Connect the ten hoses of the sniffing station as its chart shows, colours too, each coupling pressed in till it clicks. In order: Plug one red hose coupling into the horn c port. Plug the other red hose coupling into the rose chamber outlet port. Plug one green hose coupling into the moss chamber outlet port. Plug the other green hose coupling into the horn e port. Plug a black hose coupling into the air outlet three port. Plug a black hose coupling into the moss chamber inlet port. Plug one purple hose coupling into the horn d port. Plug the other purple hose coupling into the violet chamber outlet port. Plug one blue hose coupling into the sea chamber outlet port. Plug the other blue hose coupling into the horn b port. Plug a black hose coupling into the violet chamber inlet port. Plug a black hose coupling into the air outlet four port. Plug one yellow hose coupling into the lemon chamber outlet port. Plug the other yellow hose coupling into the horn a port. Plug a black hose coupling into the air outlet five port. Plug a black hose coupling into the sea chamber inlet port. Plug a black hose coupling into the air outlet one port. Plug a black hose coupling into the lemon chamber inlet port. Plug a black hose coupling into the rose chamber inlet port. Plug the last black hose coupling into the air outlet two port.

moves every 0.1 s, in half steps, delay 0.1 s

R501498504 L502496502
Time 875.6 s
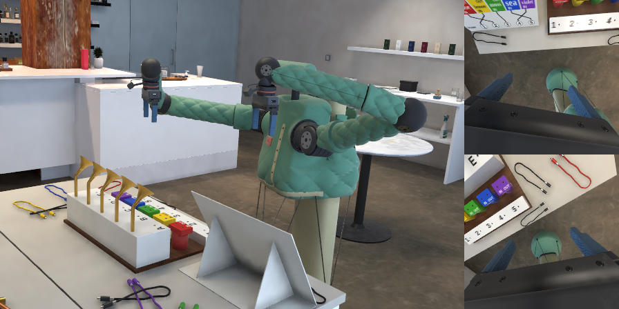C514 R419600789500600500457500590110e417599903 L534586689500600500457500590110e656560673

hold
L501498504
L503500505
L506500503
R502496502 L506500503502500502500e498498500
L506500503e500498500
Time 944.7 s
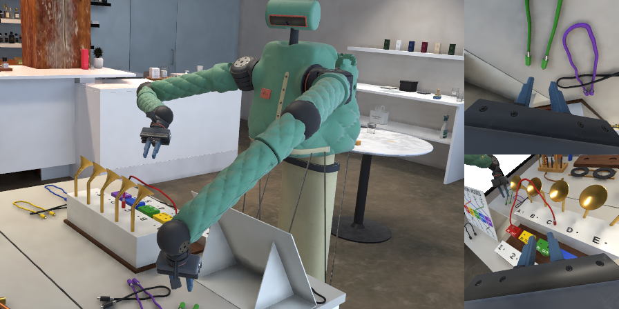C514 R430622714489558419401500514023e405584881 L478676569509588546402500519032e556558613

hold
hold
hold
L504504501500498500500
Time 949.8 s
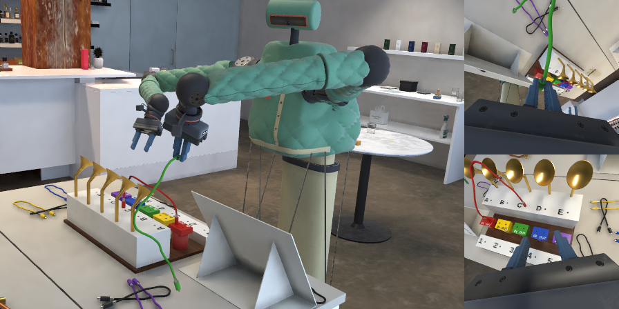C514 R417621736475576440407500538050e408572893 L470585589483591537413468538012e599517607

L478414568496506512500
L478412568496506512500
L480414568496508512500
L481416566495506509500e486468510
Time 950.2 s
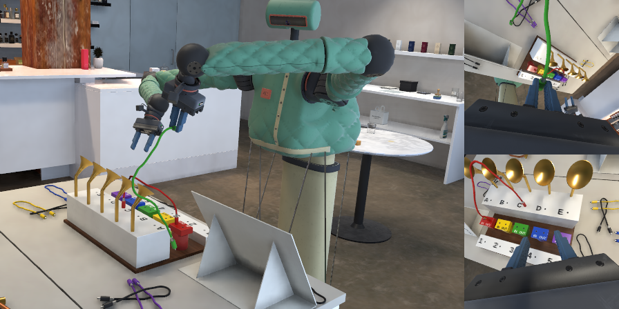C514 R417621736475576440407500538050e408572893 L465568602478591535418463543012e602510609

L480414568494506511500e482462512
L480414568494506511500e482466512
L480414568494508511500e480470511
R502496500 L480414568494508511500e476468513
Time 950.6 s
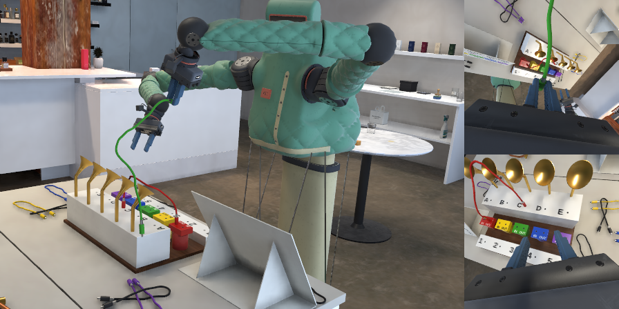C514 R417621736475576440407500538050e408572893 L460551616472590533423459549012e603502611

L480418568494508511500e476470513
L480424570494506511500e474472513
L478428572494506511500e472470514
L477438576495506509500e468468516
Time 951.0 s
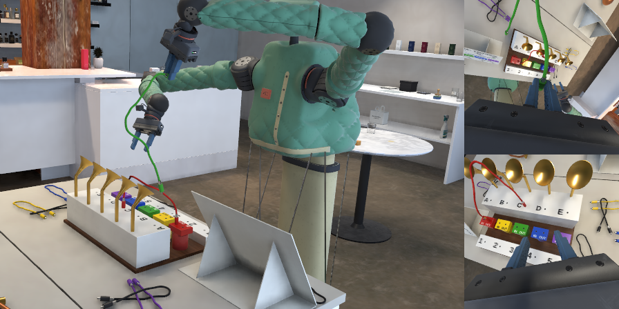C514 R417621736475576440407500538050e408572893 L455535631467589530429455554012e601495614

L477448578495506509500e466474513
L476456584494506511500e466476513
L476466585494508511500e464476515
L475476591492508511500
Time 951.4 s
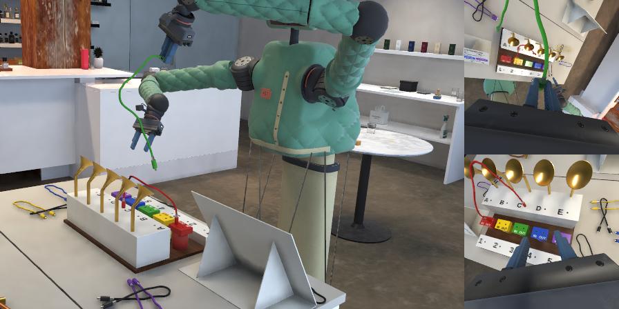C514 R417621736475576440407500538050e408572893 L450525647462588528435453559012e597488617

L475484593492506511500
L472490599492506511500e451476517
L472494601492506511500e447474521
L472496601493506509500e444472525
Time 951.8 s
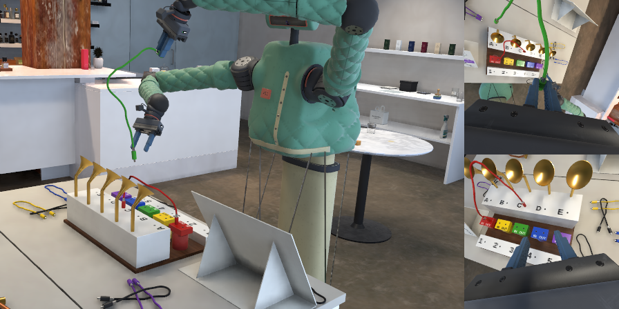C514 R417621736475576440407500538050e407572893 L443523667457587525441452565012e591482621

L471498605493506509500e440474526
L471496603492506511500e439472530
L471496603492506511500e437470534
L471496603492506511500e436470538
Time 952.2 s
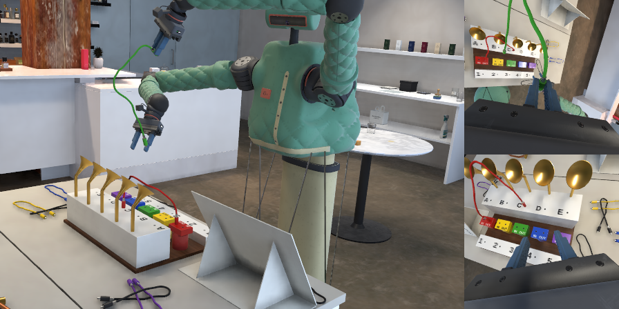C514 R416621736475576440407500538050e407572893 L436523688452585522447452570012e582474627

L472496601492506511500e434470541
L471498603492506511500e431468547
L472498601493506509500e430466551
L472502597493506509500e430468553
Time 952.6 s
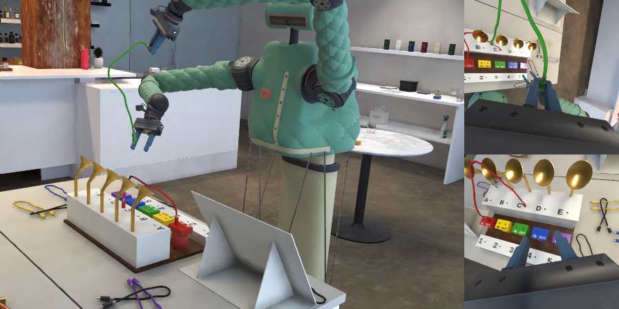C514 R417621736475576440407500538050e407572892 L429523710447583520453453575012e571466636

L475508591490506511500e434472553
L478518584490506511500e436476554
L482528574491506509500e439482550
L483540562493506509500e443486549
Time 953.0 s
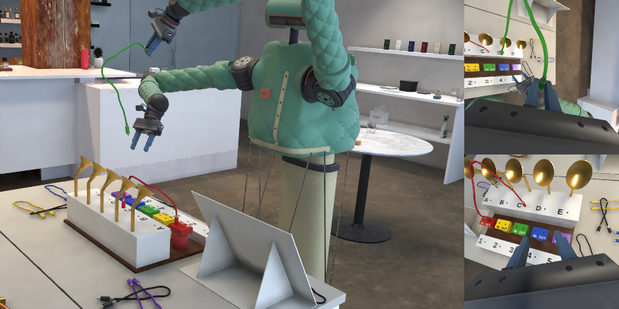C514 R416621736475576440407500538050e407572892 L423526728443580517460455580012e560458648

L487552553490506511500e445488547
L490566541490506511500e446494543
L494576531491504509500e444496541
L497588522491504509500e442504538
